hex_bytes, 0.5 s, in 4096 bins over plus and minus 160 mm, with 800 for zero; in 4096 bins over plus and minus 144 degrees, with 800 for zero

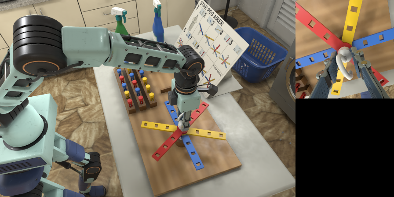R 72 687 468, -1 100 1, 24 1 -97, 29. Base. Camera 843, -6 76 65, 100 8 0

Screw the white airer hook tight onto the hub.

7FE7FB882802802800FFF800800800
